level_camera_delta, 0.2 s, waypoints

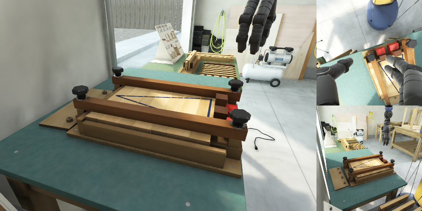R 261 73 512, 0 100 0, -66 0 -75, 89, tips 0 -57 177, 15 55 178, -15 55 179. Base. Camera 310, 0 46 89, 100 -1 0

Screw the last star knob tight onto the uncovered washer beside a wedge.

done
